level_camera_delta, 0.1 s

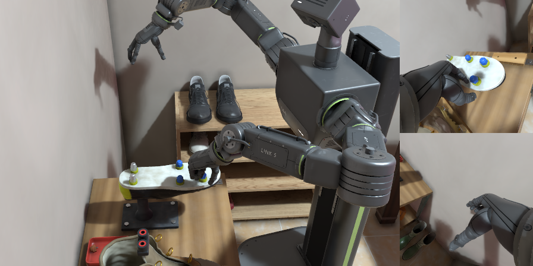R -164 654 1291, 0 100 0, -96 0 -28, 81, tips 13 -10 103, 18 89 104, 3 90 105, -11 90 102, -24 88 86. L 11 784 868, 0 100 0, 89 0 -45, 15, tips 13 -20 104, 13 -59 105, 5 -37 59, -9 -34 52, -18 -33 47. Base. Camera 963, 0 59 81, 100 0 0

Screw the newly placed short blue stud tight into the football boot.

R500500499500500500500 L516500537500500500501t500500500m500500502r500500502l500500501 B500500500
